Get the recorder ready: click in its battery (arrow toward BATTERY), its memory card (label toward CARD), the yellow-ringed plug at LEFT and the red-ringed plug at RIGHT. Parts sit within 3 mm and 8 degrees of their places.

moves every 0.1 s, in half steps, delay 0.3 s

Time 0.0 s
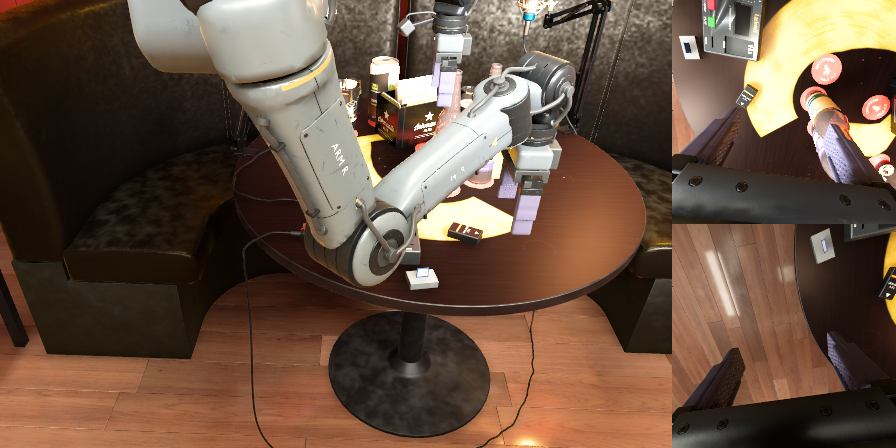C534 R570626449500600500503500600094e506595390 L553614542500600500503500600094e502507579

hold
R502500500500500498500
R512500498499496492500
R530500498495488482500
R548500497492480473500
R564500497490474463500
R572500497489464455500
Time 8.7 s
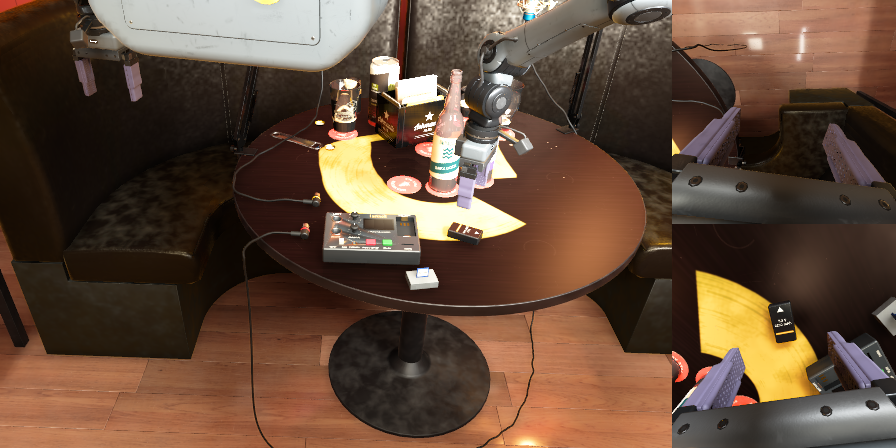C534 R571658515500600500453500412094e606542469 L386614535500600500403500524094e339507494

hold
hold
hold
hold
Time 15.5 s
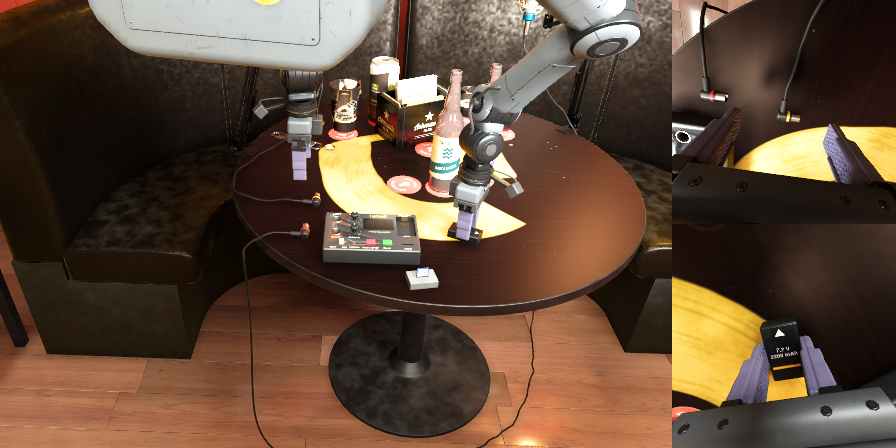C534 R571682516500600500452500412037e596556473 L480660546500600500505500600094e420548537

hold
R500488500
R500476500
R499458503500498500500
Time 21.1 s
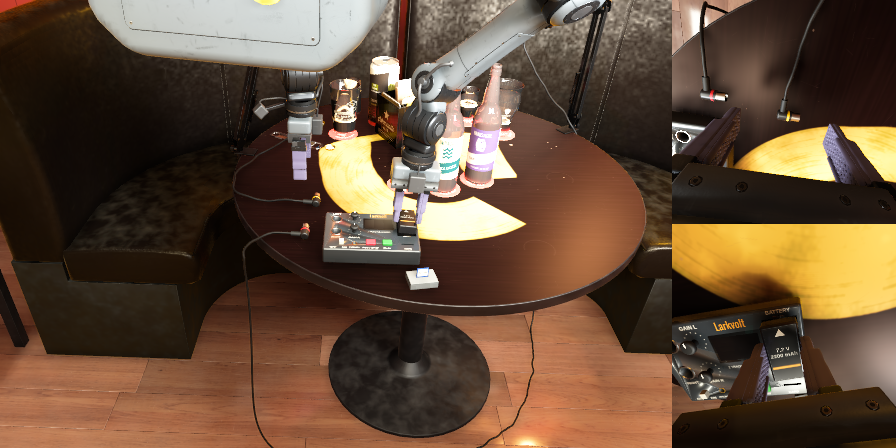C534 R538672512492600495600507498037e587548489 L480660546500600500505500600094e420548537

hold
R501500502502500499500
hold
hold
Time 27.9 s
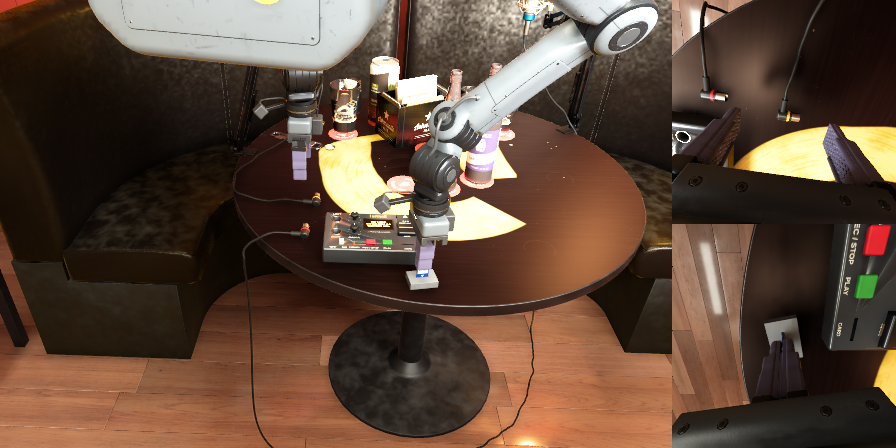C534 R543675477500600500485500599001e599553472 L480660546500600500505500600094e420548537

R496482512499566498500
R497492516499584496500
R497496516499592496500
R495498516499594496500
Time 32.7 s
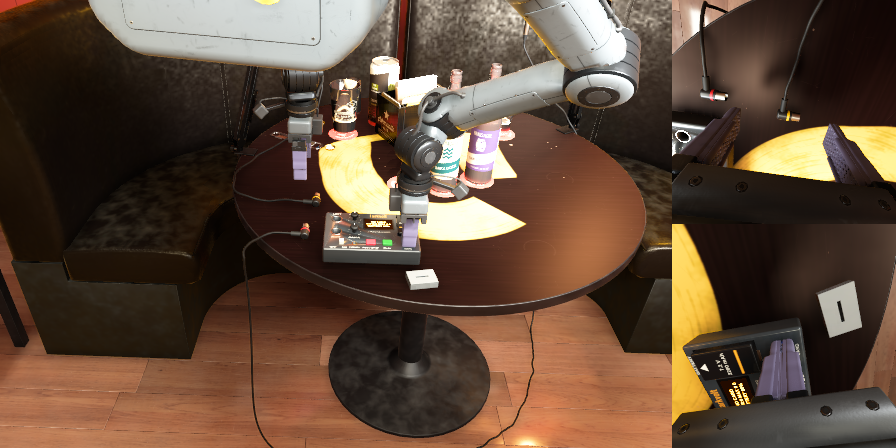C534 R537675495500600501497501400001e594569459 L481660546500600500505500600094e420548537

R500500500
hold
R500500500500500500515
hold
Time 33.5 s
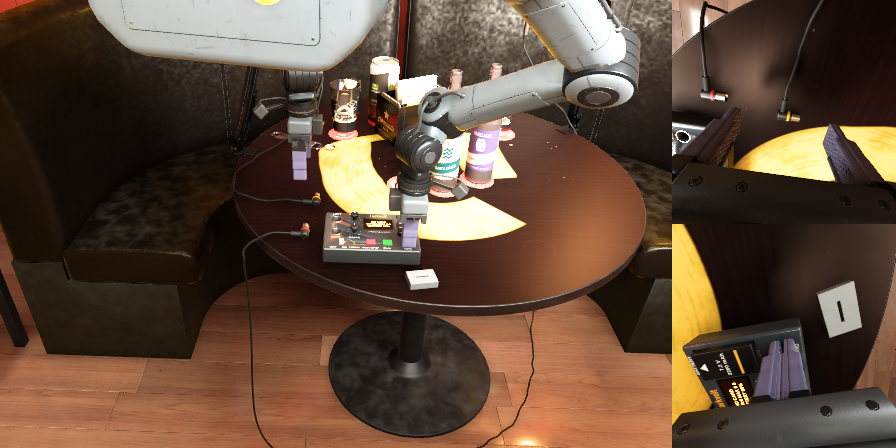C534 R537675495500600501497501400011e594569459 L480660546500600500505500600094e420548537

hold
hold
L513502487501500496460
L526504472501500489460
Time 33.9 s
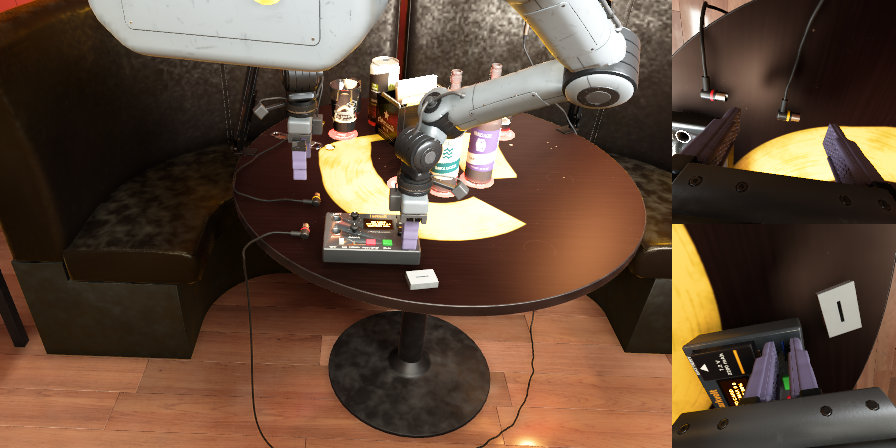C534 R537675495500600501497501400016e594569459 L480660546500600500505500600094e420548537

L546508450500500481460
L563508436499500473460
L570508427498500469460
L572508427498500469460e490530484
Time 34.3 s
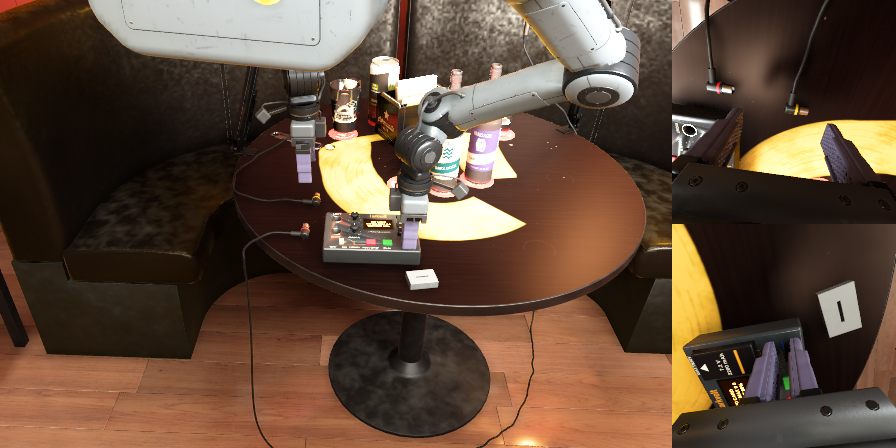C534 R537675495500600501497501400016e594569459 L485660541506600500505500600081e420549537

L574510426500500468460e494532481
L575508423499498466460e496540476
L573508422497498467469e497542473
L570508427498500469500e505544471
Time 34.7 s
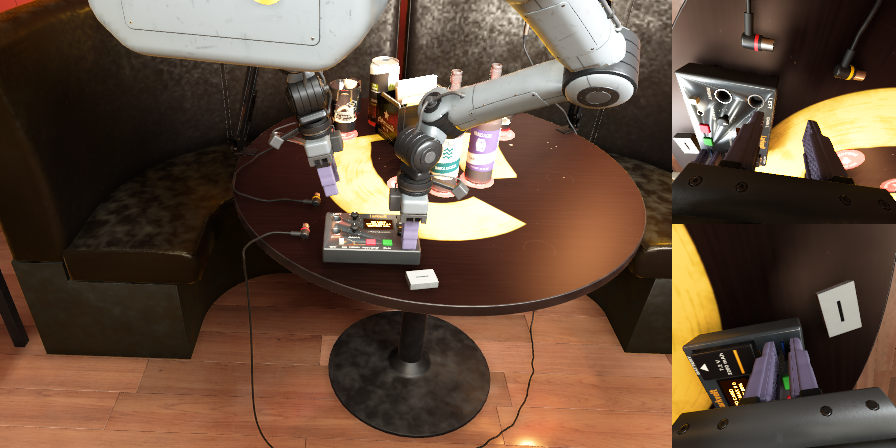C534 R537675495500600501497501400016e594569459 L500662525528596499505500600038e417556534

L563514436499500473500e509542470
L550522449500500477500e513540470
L529532469
L513540487500500494500
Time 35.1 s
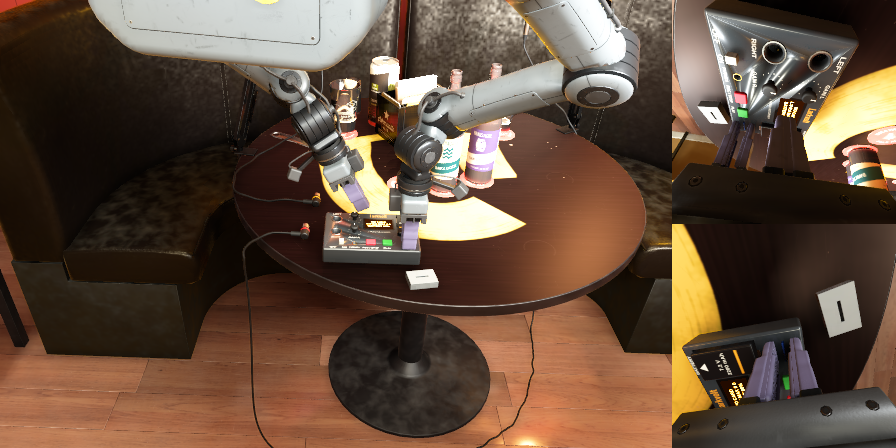C534 R537675495500600501497501400016e594569459 L516664509550587498504500600000e417565528

L504536499
L499526498
L500514500
L500510500
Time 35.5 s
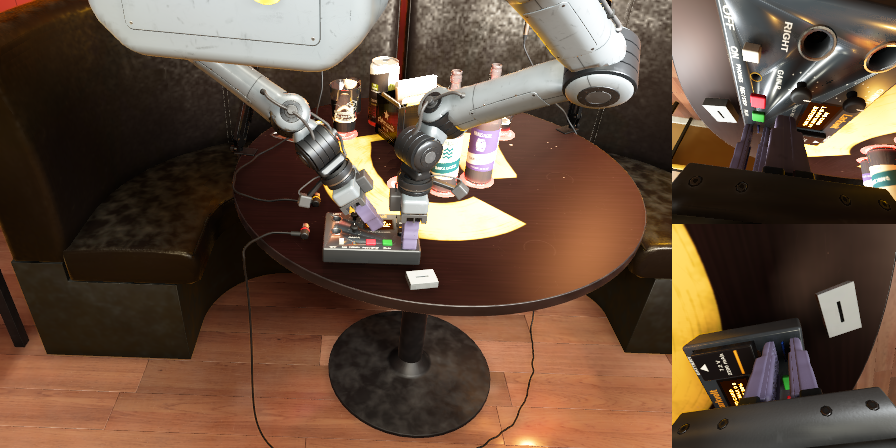C534 R537675495500600501497501400016e594569459 L522672503557582498504500600000e420572522

hold
hold
R502500499500500500484
hold
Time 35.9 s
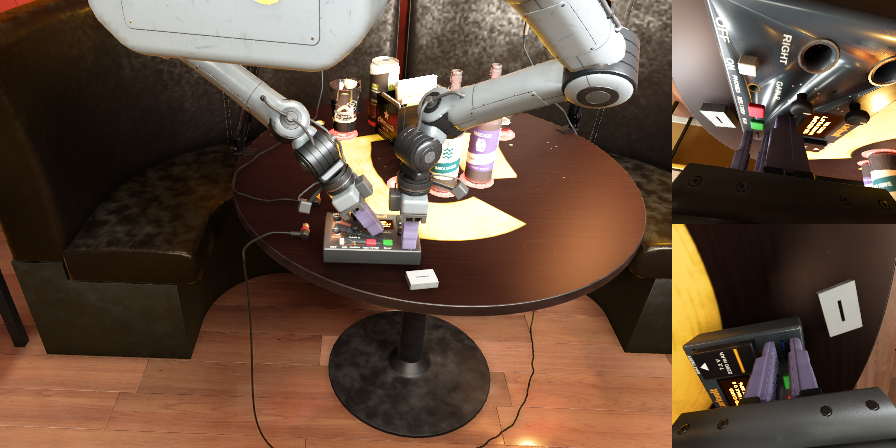C534 R537675495500600501497501400016e594569459 L522674503558582498504500600000e421574521

hold
hold
R500498500
R502500499 L504500501500500500510
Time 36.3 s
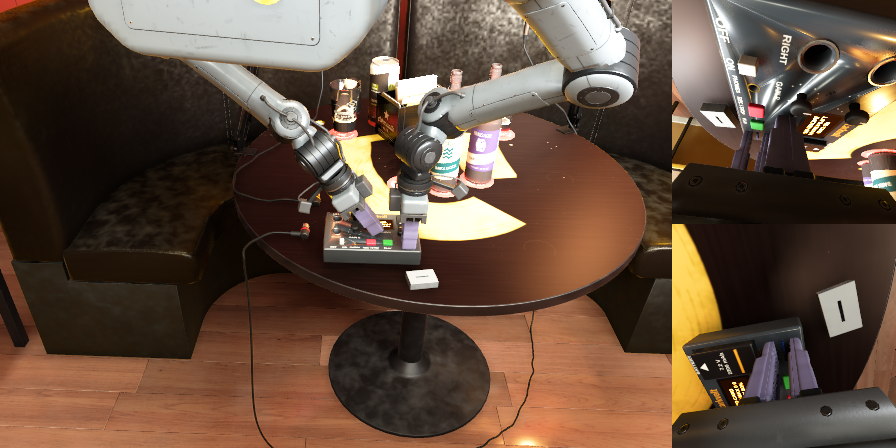C534 R537676495500600501497501400016e594569459 L522674503558582498504500600000e421574521

L504500501500500500505
hold
hold
hold
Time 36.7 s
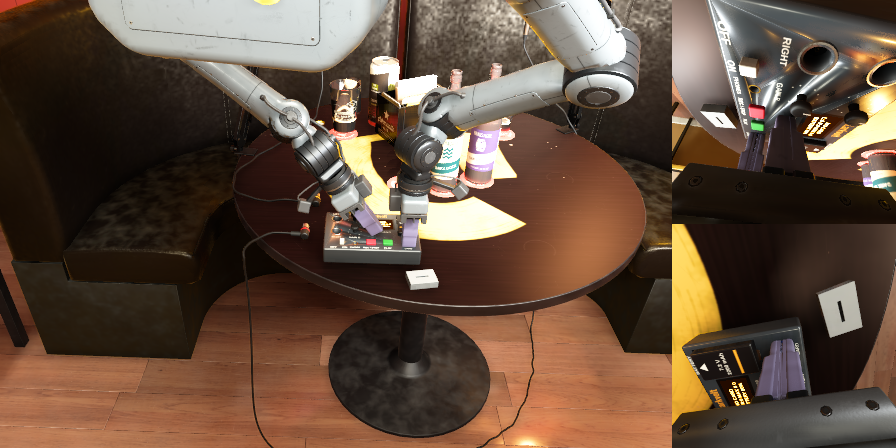C534 R537676495500600501497501400001e594569459 L522673503557582498504500600000e420574521

hold
hold
L499502498
L499506498
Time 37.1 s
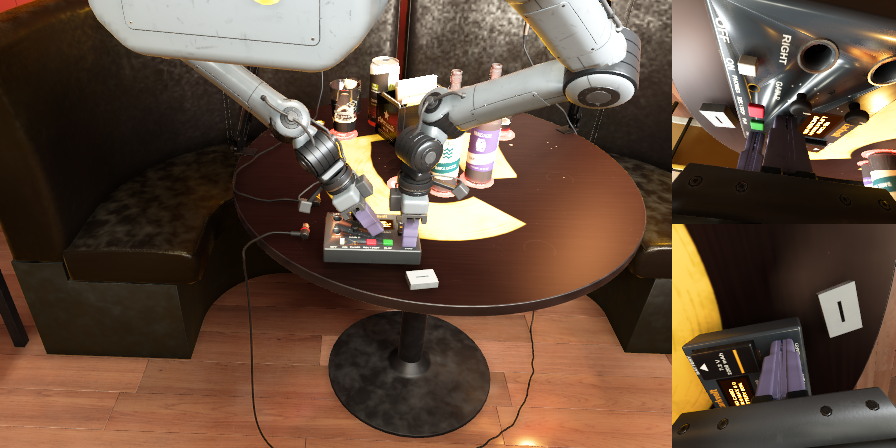C534 R537676495500600501497501400001e594569459 L522674503558582498504500600000e421574521

L499508498
L499512498
R500498500
R500494500 L499514498
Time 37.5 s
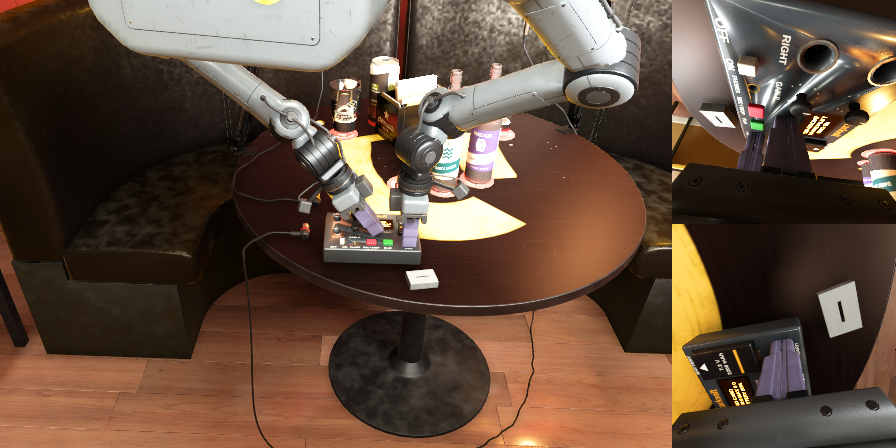C534 R537676495500600501497501400001e594569459 L522674503558582498504500600000e421574521

R500490500
R500488500
R500488500
R500488500
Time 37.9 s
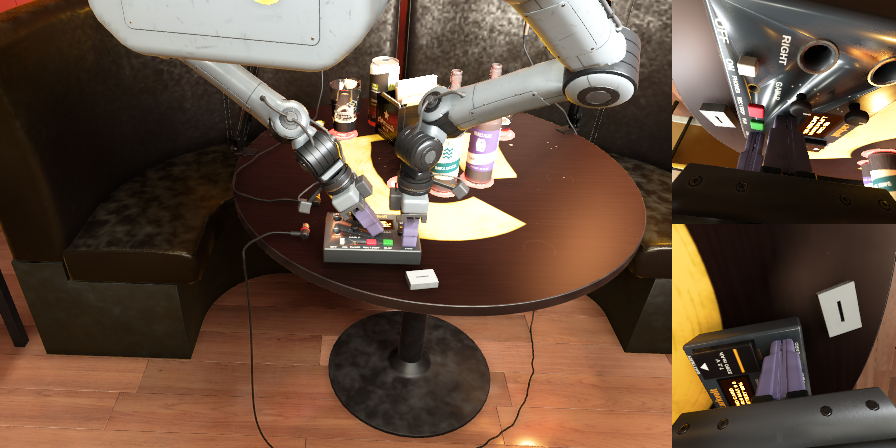C534 R537675495500600501497501400001e594569459 L522674503558581498504500600000e420574521

R500490500
hold
hold
hold
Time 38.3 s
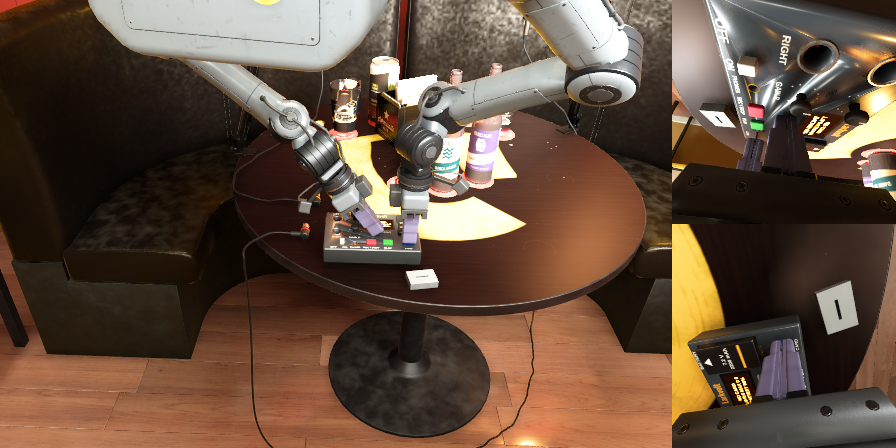C534 R537673495500600501497501400001e595568459 L522674503558581498504500600000e420574521

R500492500 L493506498
R500484500 L485494499
R500476500 L470472500
R502470499500496500500 L466452505
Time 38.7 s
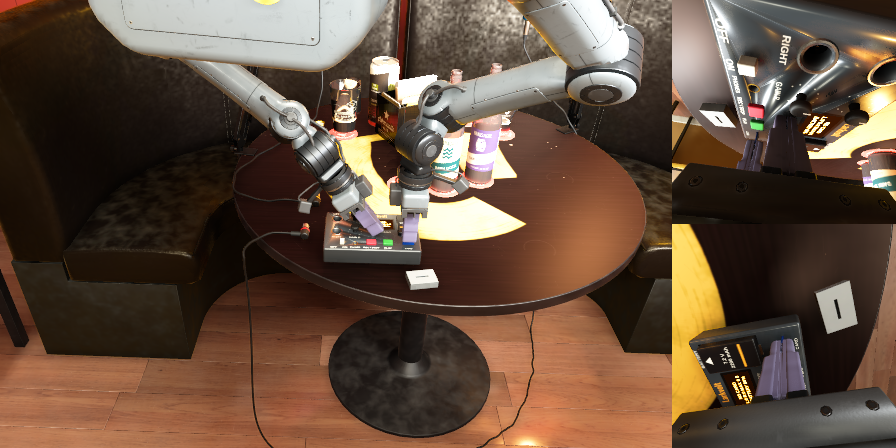C534 R537672495500600501497501400001e595568459 L522674503558581498504500600000e420574521

R501474497500482500500 L456452515499500504500e459464529
R499486498498464501500 L452460525499500511540
R498494501499440503500 L448476545502500518500
R496500501499418503500 L445492561502502525500
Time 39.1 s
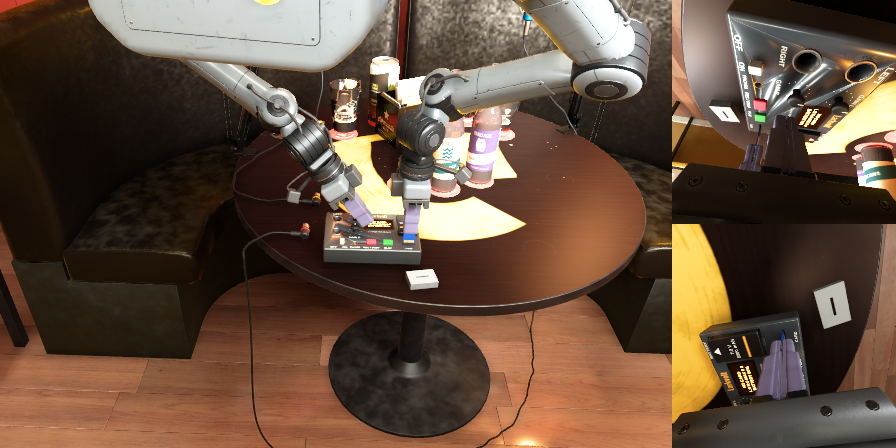C534 R538667495500600501500501400001e597566459 L515667504557582498504500600000e414571523

R497500499497406503500 L444504572500502530500e509460526
R497500499497400503500 L442508579501500534500e522460526
R500500500497400503500 L442508579501500534500
R499502498496400501500e493482534 L442508577501500534500
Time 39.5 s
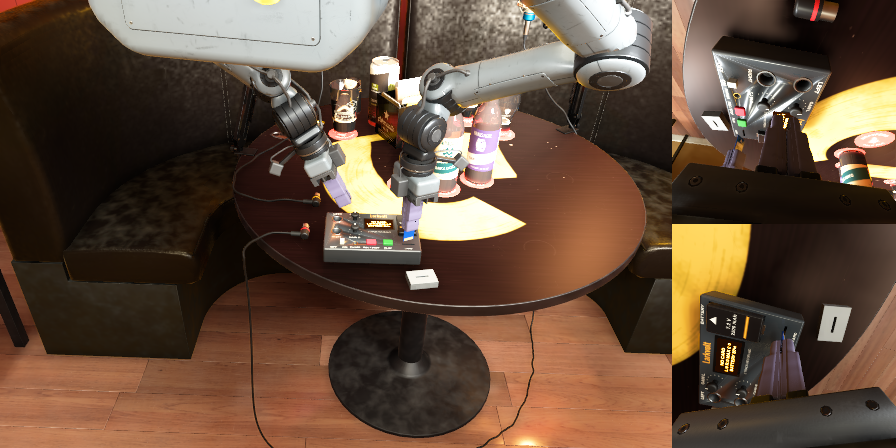C534 R537665495498600500549501413001e597564462 L503662515544590498504500600013e408562530

R499502498496400501500 L442508577501500534500
R502500499496398501500 L444508576503500533500
R501500497496400499500 L452516563501502527500
R500500500496400499500 L465524546501502521500
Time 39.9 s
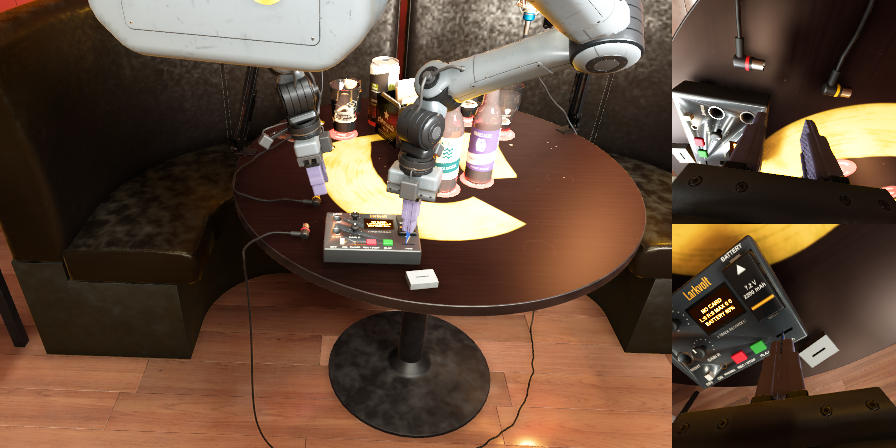C534 R537665494498600495596500472001e597560468 L490664532520598499504500600040e413555534

R500500500495400498500 L479532526502500512500
R502500499497398497500e480480541 L491534511500500506500
R500502500497398499500 L495528504
R503502501497402497500 L501518502
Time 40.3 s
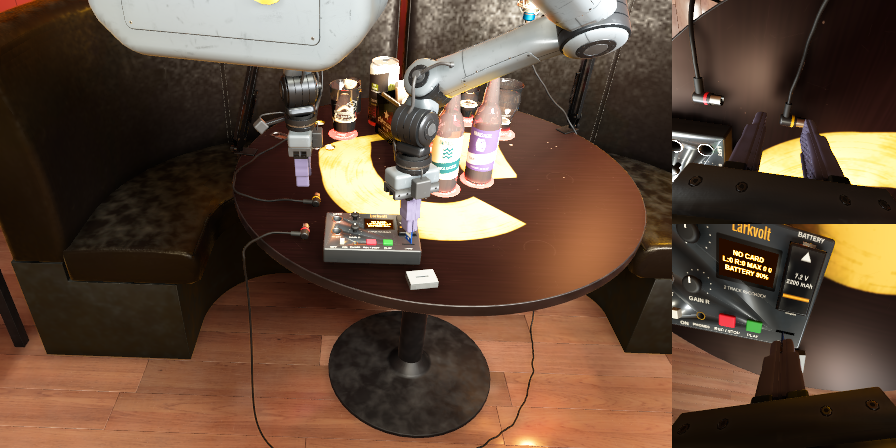C534 R537665494504600492588500547001e593557476 L481668545502600500505500600040e421553535

R501502502499416496500
R499504503499432498500
R501506502499456498500
R501504502500478500500
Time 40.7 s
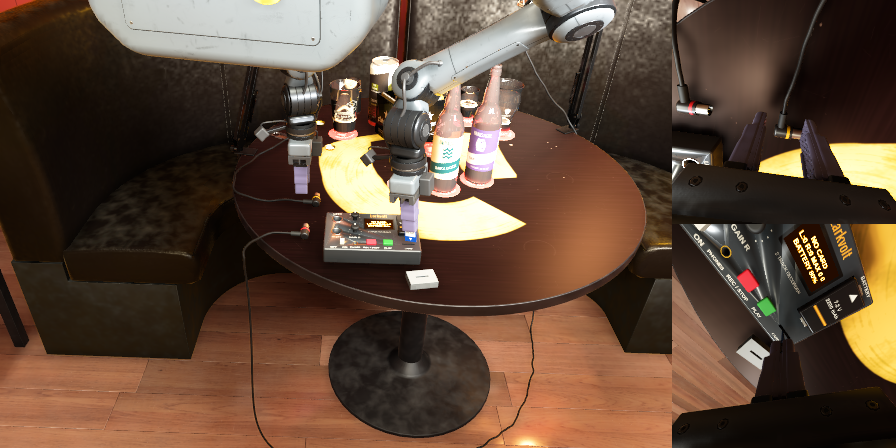C534 R537666495511599496532500595001e589553484 L480673546500600500505500600040e425556533

R500504500500492500500
hold
L500502500
hold
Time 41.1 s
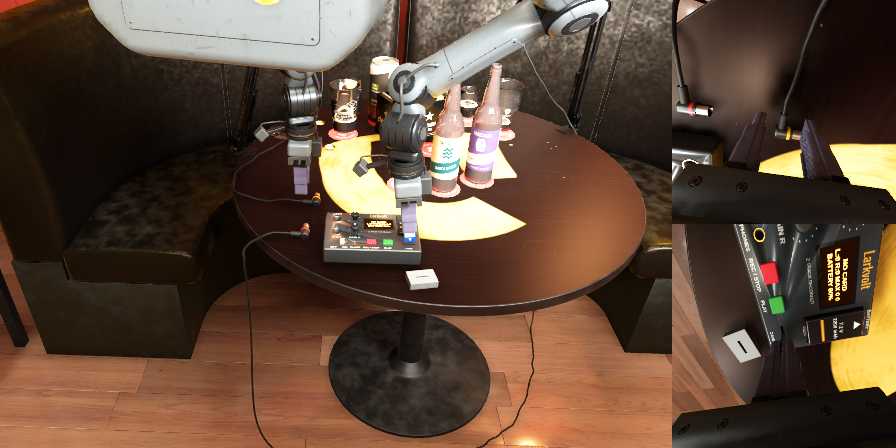C534 R537667495512599499503500600001e587551486 L480673546500600500505500600040e424556533

hold
hold
hold
R502500499
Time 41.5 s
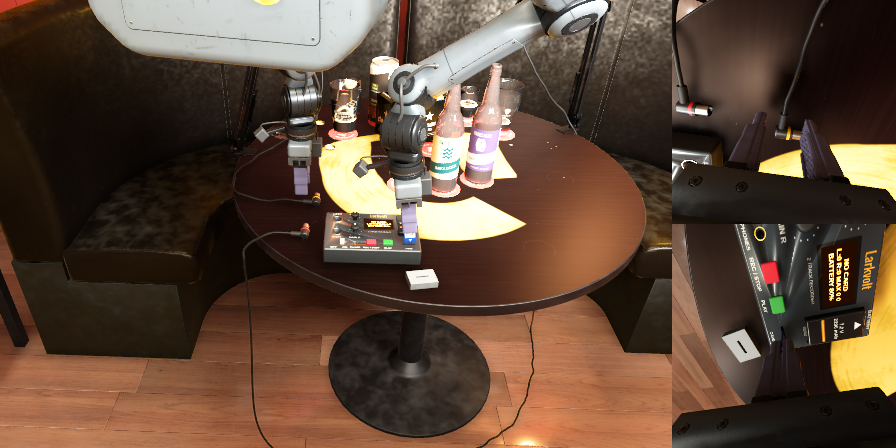C534 R537667495513599499503500600001e587552486 L480674546500600500505500600040e425556533

hold
hold
hold
R497500499
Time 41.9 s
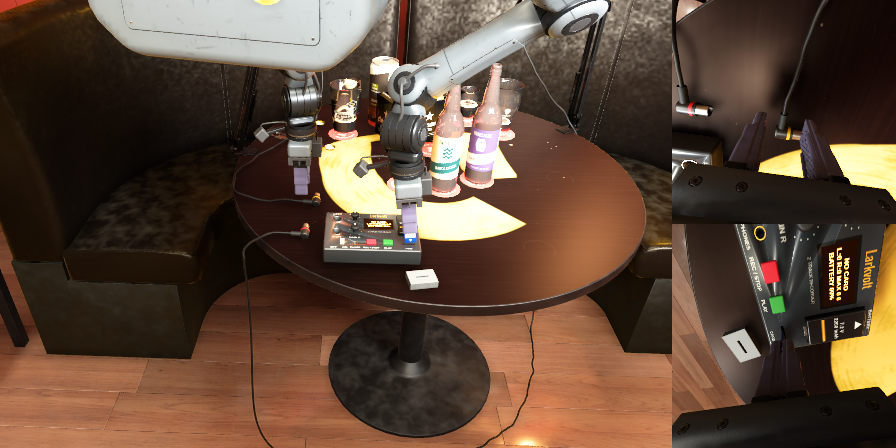C534 R537667495513599499503500600001e587552486 L480674546500600500505500600040e425556533

R496500499503498501500
R496502499
R496506499
R494508502
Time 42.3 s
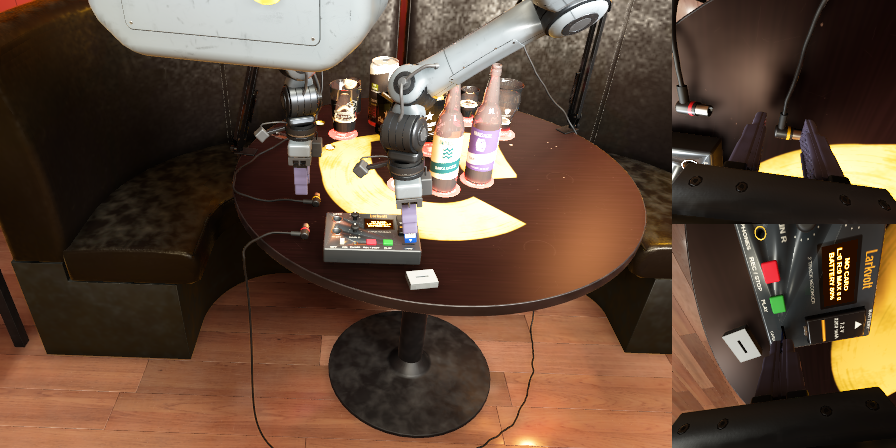C534 R537667495513599500503500600001e587552486 L480674546500600500505500600040e425556533

R496508501501500502500
R502508499501500510500
R504506499500500517500
R504502499500500513500
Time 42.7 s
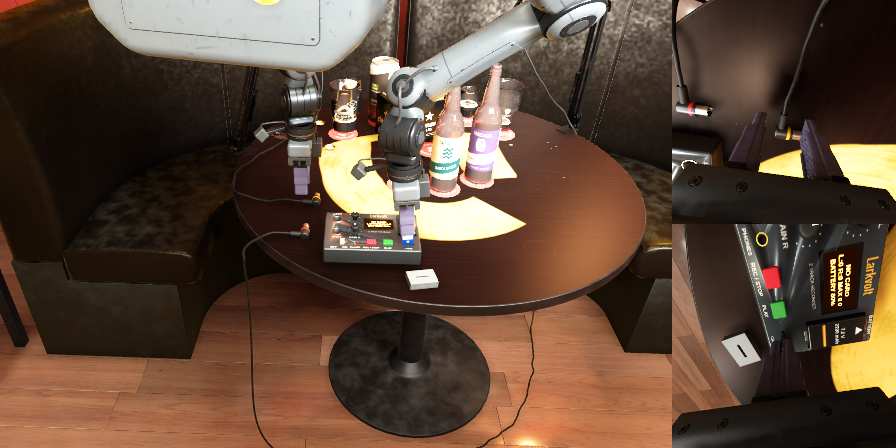C534 R536668495512599501502499600001e586552486 L480674546500600500505500600040e425556533

hold
hold
hold
R503508501499500504500
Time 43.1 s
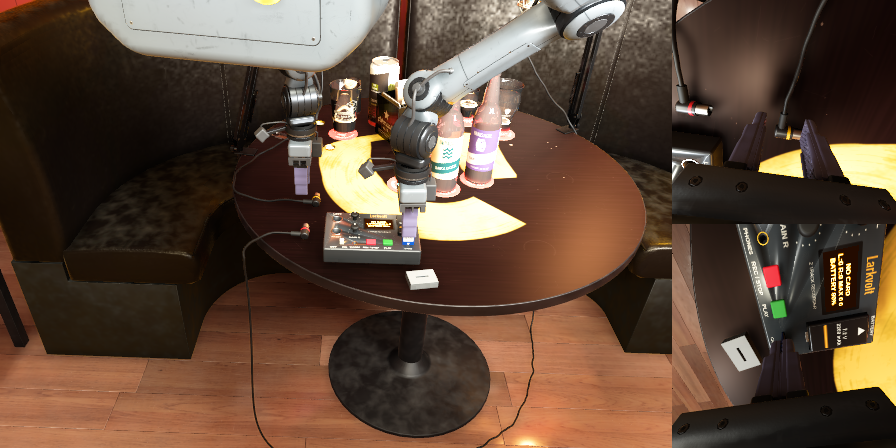C534 R537669495503600501502499600001e591551482 L480674546500600500505500600040e425556533

R503514501500500506500
R502516499499500504500
R500516500
R500518500
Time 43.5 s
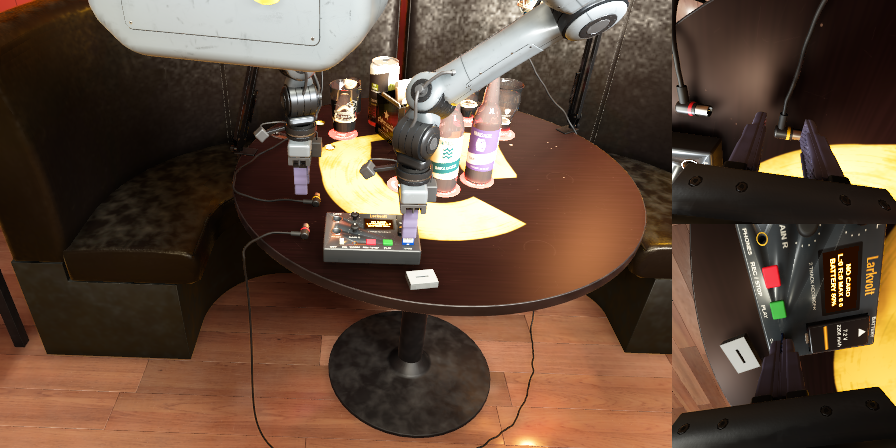C534 R537670495501600501502499600001e592551482 L480674546500600500505500600040e425556533

R500518500
R499518498
R499516498
R499510498
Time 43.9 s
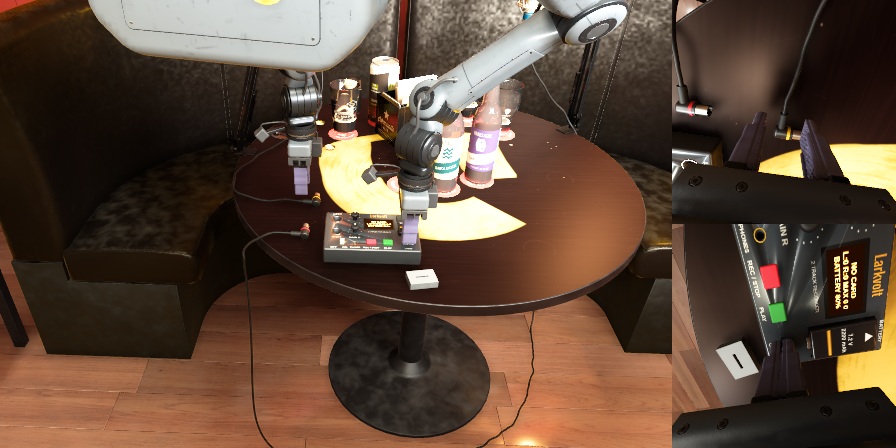C534 R537674495500600501502499600001e592553481 L480674546500600500505500600040e425556533

hold
hold
R499504498
R499500498
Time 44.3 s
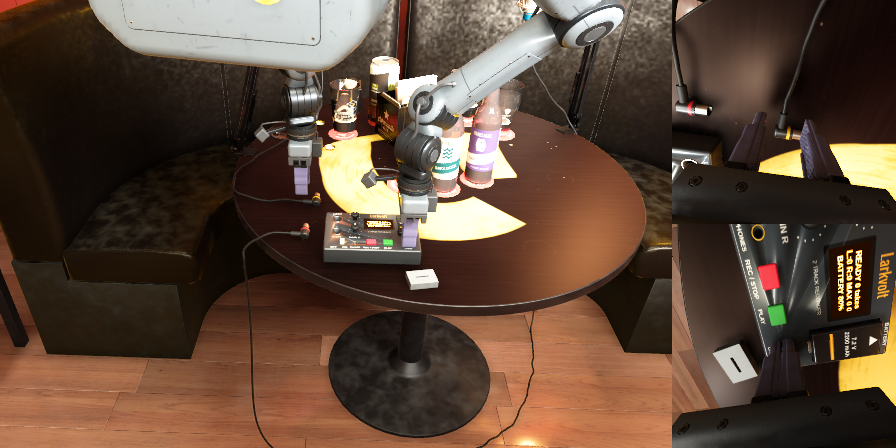C534 R537676495500600501502499600001e591554481 L480674546500600500505500600040e425556533

hold
R499500498500500500515
hold
hold
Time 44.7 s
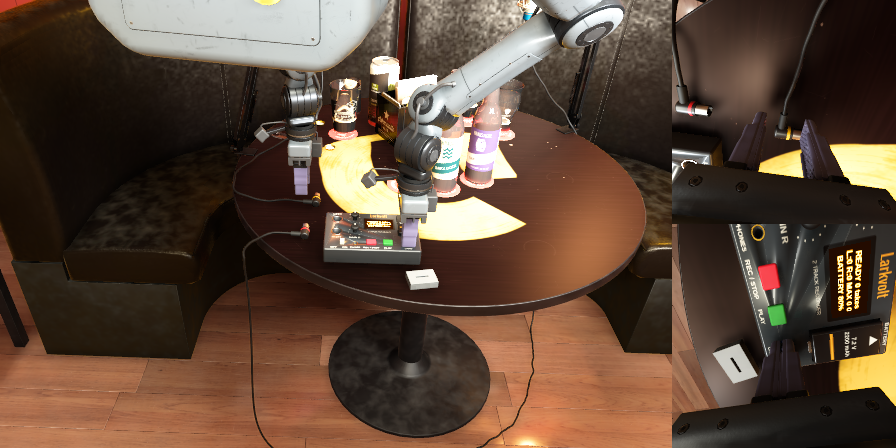C534 R537676495500600501502499600001e591554481 L480674546500600500505500600040e425556533

hold
hold
hold
hold
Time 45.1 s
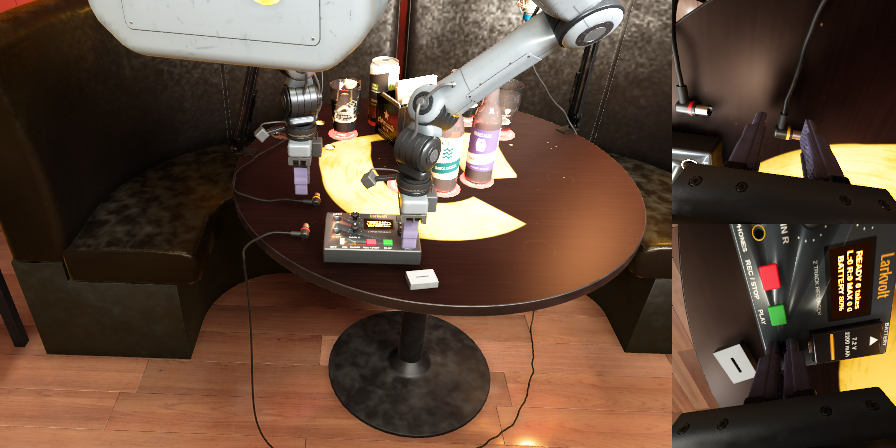C534 R537676495500600501502499600016e591554481 L480674546500600500505500600040e425556533

hold
R501490502500502500500 L503512501500502500483
R501478502500506500500 L505528502500504500500
R500468500500520500500 L506540500500504500500
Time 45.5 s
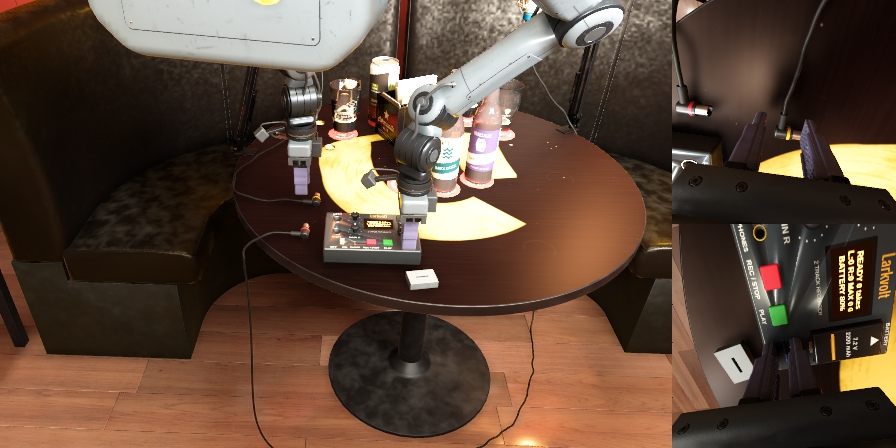C534 R537676495500600501502499600016e591554481 L480674546500600500505500600040e425556533

R500462500501540502518 L504544501503504501500e531520481
R500466500500564500500 L502536499
R502472499500576500500 L503522501500502500471
R498480501500564500500 L496512501500500500500
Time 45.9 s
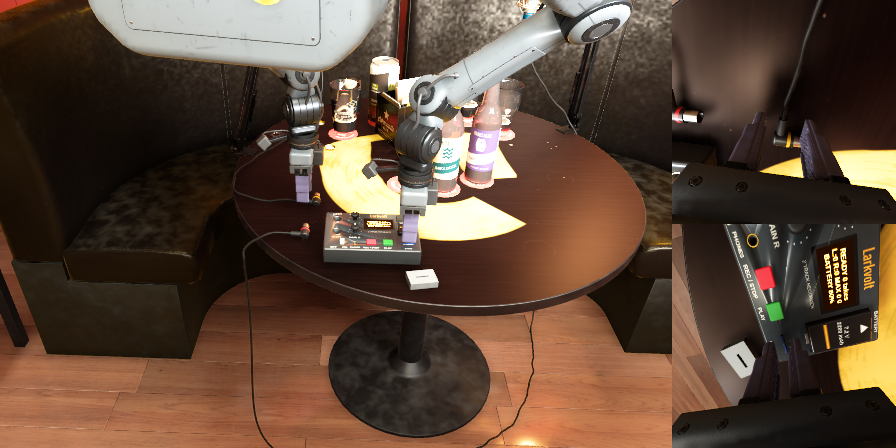C534 R537670495500600501514499599016e593552480 L481680546500600500507500600036e428559531

R499488498500544500500
R499494498500522500500
R500498500
hold
